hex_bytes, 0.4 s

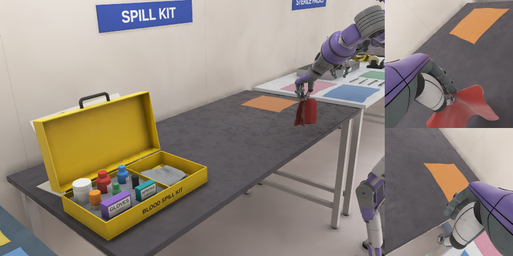R 841 477 2089, -1 100 0, -99 -1 14, 36, tips 15 22 124, 24 72 125, 6 73 125, -10 40 66. L 509 480 1647, 0 100 0, 56 0 -83, 0, tips 14 -43 122, 23 -56 124, 5 -55 124, -10 -43 56. Base. Camera 649, -1 35 94, 100 4 0

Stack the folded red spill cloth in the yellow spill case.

800800800800800800A0D80080080080080080080080080080080080063C9178088027FC5C8FFF800800800800800800800800800800800800800800800
